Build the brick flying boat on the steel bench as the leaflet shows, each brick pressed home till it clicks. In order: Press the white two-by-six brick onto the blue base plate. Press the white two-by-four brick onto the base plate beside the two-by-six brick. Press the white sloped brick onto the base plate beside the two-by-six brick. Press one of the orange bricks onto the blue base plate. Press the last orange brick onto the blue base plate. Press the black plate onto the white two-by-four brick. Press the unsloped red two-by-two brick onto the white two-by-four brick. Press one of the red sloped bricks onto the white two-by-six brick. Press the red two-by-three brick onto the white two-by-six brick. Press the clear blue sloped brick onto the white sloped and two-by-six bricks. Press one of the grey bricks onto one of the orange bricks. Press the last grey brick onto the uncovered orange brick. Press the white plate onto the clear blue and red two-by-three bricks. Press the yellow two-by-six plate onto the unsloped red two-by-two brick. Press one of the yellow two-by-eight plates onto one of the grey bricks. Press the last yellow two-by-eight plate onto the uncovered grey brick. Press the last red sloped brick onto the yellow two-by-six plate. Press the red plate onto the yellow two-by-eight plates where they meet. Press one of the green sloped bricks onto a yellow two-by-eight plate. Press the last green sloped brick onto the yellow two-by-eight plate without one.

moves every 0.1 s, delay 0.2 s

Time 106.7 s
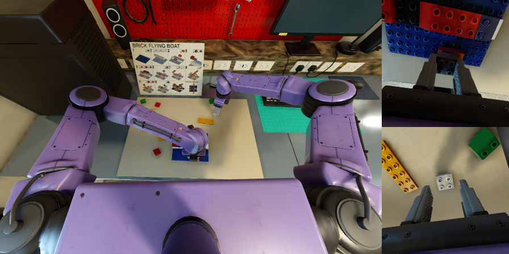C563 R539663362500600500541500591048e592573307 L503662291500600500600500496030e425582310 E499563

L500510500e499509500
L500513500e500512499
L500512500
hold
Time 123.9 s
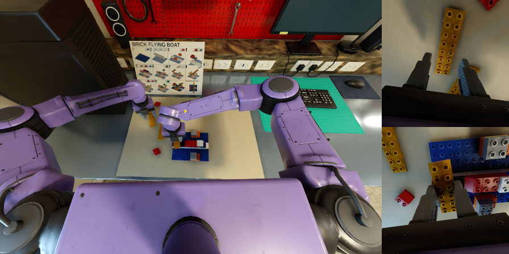C563 R481654310501600500600499503031e563577315 L441661348500600500597500523047e387579290 E499563

hold
hold
hold
R500503499
R500505499
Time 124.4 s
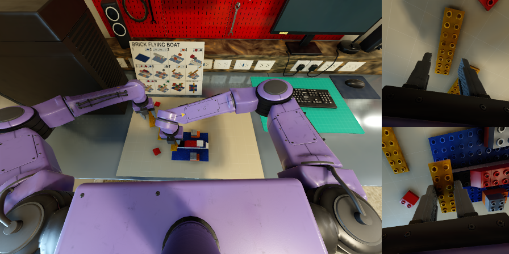C563 R479656308500600500600500496031e560579314 L441661348500600500597500523047e386579290 E499563

R500507499
R500506499
R500506500
R500507500
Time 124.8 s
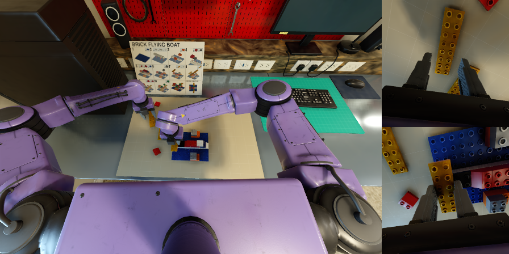C563 R479657308500600500600500496031e560580314 L441661348500600500597500523047e386579290 E499563

R501510500
R501514500
R501513500
hold
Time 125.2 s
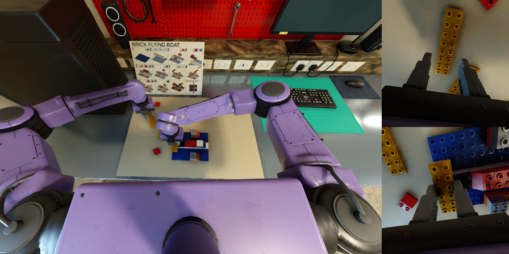C563 R479659308500600500600500496031e560581314 L441661348500600500597500523047e386579290 E499563

hold
hold
R501506500 L500508501
R501501500 L500516501
R501500500 L500523501
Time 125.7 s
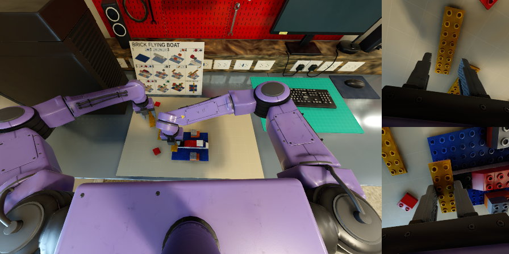C563 R479659309500600500600500496031e559581315 L441661349500600500597500523047e386579291 E499563

L500524501e505512503
L500519501e504511502
L500512500
L500506500
